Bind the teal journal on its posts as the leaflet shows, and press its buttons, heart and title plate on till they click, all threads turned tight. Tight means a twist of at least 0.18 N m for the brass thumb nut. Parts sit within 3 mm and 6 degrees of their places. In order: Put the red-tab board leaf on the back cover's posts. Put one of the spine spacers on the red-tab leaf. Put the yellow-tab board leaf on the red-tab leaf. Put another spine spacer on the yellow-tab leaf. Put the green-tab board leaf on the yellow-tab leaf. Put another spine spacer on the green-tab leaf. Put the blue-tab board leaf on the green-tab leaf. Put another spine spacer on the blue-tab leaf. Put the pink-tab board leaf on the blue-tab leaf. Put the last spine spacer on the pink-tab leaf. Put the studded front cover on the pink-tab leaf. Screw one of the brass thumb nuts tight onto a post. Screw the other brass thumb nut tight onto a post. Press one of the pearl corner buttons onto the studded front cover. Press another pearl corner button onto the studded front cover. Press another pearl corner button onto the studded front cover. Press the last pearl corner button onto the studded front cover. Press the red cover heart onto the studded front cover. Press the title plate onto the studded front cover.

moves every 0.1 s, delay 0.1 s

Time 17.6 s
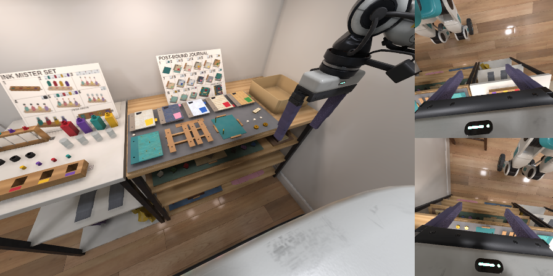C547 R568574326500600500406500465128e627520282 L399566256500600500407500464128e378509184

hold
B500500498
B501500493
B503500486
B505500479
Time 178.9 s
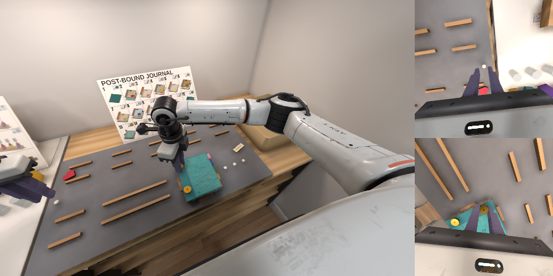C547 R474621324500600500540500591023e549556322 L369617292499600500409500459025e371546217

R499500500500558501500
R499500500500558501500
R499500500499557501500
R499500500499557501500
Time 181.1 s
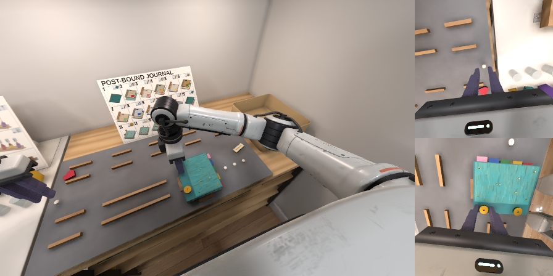C547 R474622324500600500542500409033e548566319 L369617292499600500409500459025e371546217

R500500500500447500500
R500500500500443500500
R500500500500442500500
R500500500501442500500
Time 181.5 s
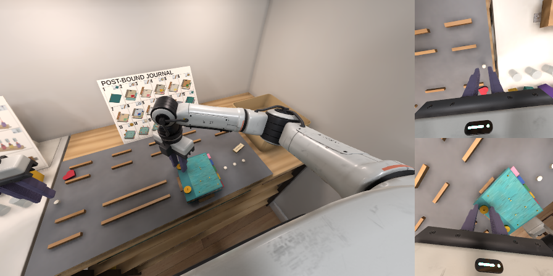C547 R474622324500600500595500468033e548562321 L369617292499600500409500459025e371546217

R500500500501442500500
R500500500500442500500
R500500500500442500500
R500500500500442500500
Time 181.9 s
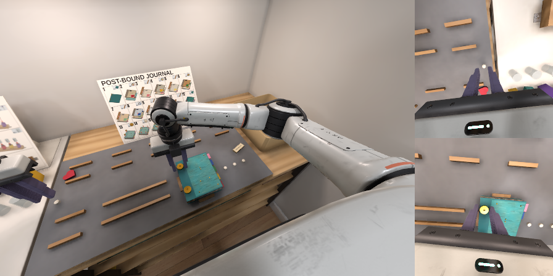C547 R474622324500600500584500553033e549558322 L369617292499600500409500459025e371546217

R500499500500442500500
R500500501500443500500
R500500500500442500500
R500500500500442500500
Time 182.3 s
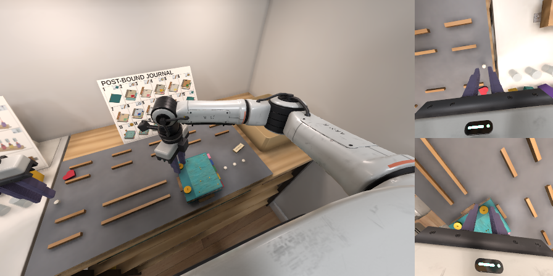C547 R474622324500600500512500599033e549555323 L369617292499600500409500459025e371546217

R500500500500442500500
R500500500500442500500
R500500500500443500500
R500500500500443500500
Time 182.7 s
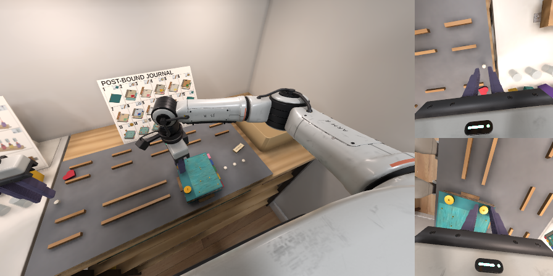C547 R474622324500600500430500572033e549552323 L369617292499600500409500459025e371546217

R500500500500442500500
R501500500501442500500
R500500500501442500500
R500499500500442500500
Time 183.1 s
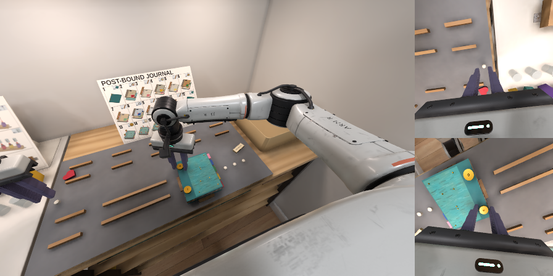C547 R474622324499600500400499491033e549549324 L369617292499600500409500459025e371546217

R500500500500442499500
R500500500501442499500
R500500500500444500500
R500500500500452500500
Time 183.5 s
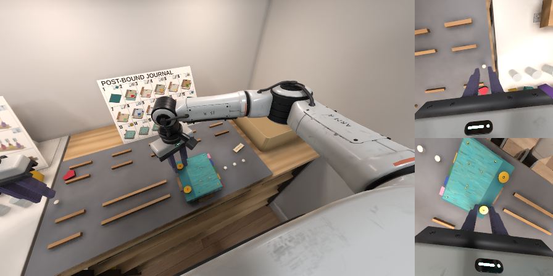C547 R474622324500600500444500417033e549548324 L369617292499600500409500459025e371546217

R500500500500462500500
R500500500500479500500
R500500500500494500500
hold
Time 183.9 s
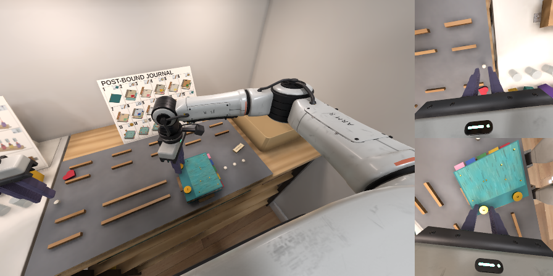C547 R474622324500600500487500401033e549547324 L369617292499600500409500459025e371546217

hold
R500500500500500500483
hold
hold
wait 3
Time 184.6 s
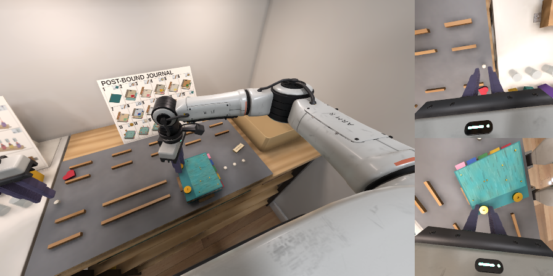C547 R474622324500600500487500401025e549547324 L369617292499600500409500459025e371546217

R500500500500508500500
R500500500500523500500
R500500500500538500500
R500500500500549500500
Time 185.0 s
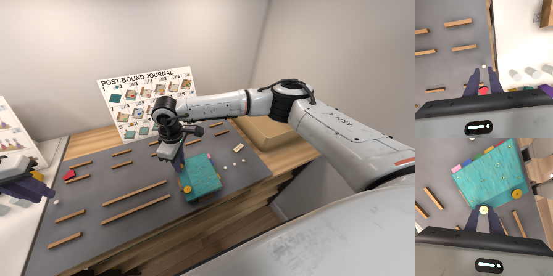C547 R474622324500600500464500407025e549547324 L369617292499600500409500459025e371546217

R500500500500555500500
R500500500500558500500
R500500500500558500500
R500500500500558500500
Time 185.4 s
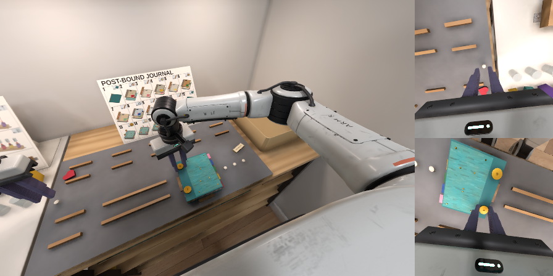C547 R474622324500600500406500466025e549549324 L369617292499600500409500459025e371546217

R500500500500558500500
R500500500500558501500
R500500500500558501500
R500500500500558501500
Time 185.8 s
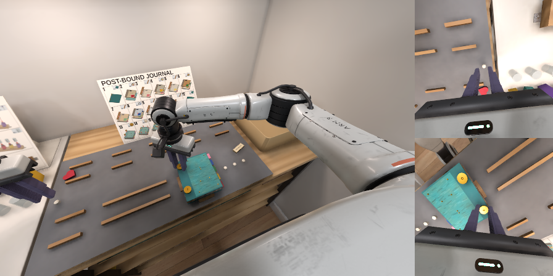C547 R474622324500600500414500551025e549551323 L369617292499600500409500459025e371546217

R500500500500558501500
R500500500500558501500
R500500500500557501500e500510498
R500500500500557500500
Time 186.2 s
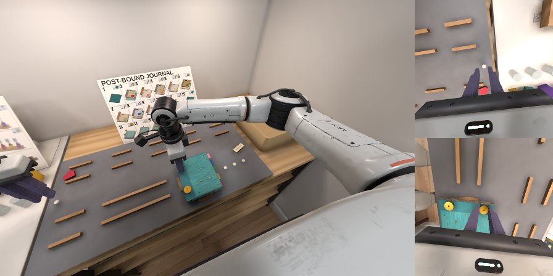C547 R474622324500600500486500599025e549555323 L369617292499600500409500459025e371546217

R500500500500558500500
R500500500500558501500
R499500500500558501500
R499500500499558501500
